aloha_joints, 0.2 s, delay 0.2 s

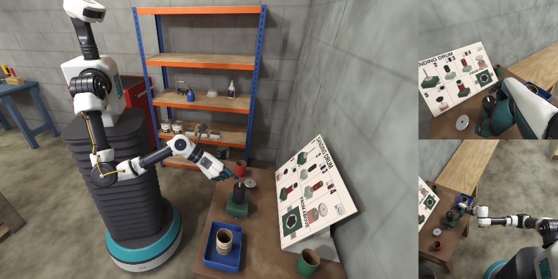R joints 3 32 111 1 -62 100, 525 -414 194, 69 27 -67, 36 -93 0, 52, tips 15 1 124, 15 93 125, 6 44 74, -10 40 66, -22 39 59. Torso joints 411. Base. Camera 355 -982 717, 13 83 -54, 99 -16 -1
[0.048, 0.565, 1.929, 0.014, -1.086, 1.740, 0.54, 0.015, 0.001, 0.124, 0.015, 0.093, 0.125, 0.006, 0.044, 0.074, -0.010, 0.040, 0.066, -0.022, 0.039, 0.059, 0.411, 0.000, 0.000, 0.000]

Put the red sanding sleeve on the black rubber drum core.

[0.216, 0.270, 1.815, 0.006, -1.044, 1.374, 0.54, 0.015, 0.002, 0.124, 0.015, 0.093, 0.125, 0.006, 0.044, 0.074, -0.010, 0.040, 0.066, -0.021, 0.039, 0.059, 0.411, 0.000, 0.000, 0.000]
